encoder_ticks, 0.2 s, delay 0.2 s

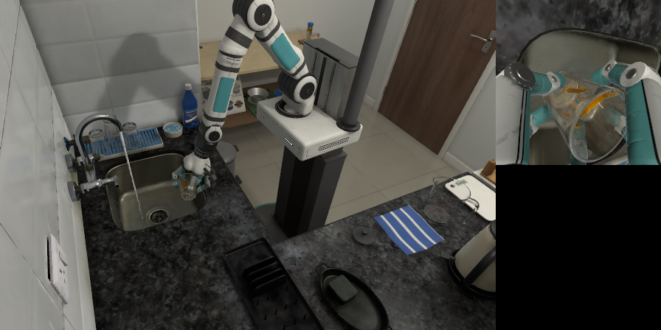R joints -2 30 134 10 -8 38, 523 14 906, 40 -1 -92, 64 -72 29, 59, tips 0 -36 145, 37 -14 145, 22 33 145, -21 29 145, -41 -14 145. Torso joints 763. Base. Camera 797 886 1804, -39 -64 -66, -87 49 5
2020,2393,3568,2167,1958,2476,59,0,-36,145,37,-14,145,22,33,145,-21,29,145,-41,-14,145,763,0,0,2048

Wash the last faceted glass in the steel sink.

2122,2519,3518,2003,1784,2694,44,0,-10,132,7,11,128,14,-5,128,-4,-2,126,-7,-4,129,763,0,0,2048
